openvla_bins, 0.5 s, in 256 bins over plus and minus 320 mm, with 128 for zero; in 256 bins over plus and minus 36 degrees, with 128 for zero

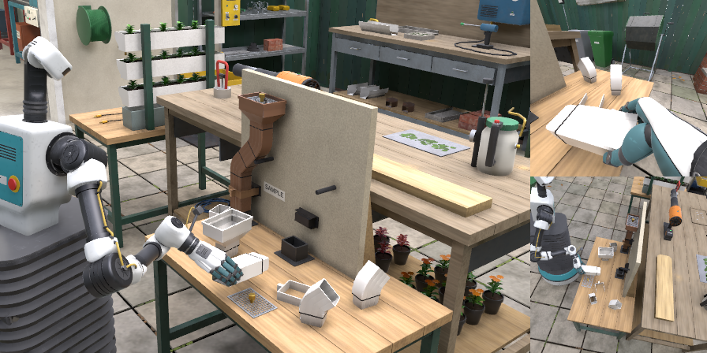R -115 291 1855, 43 62 65, 74 18 -65, 72, tips 14 7 126, 21 93 126, 4 94 126, -13 95 121, -28 94 107. Base. Camera 1059, 2 -93 -37

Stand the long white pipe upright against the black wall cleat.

138 116 139 80 73 99 151 128 128 128 128 128 128 128 128 128 128 128 128 128 128 128 128 128 128
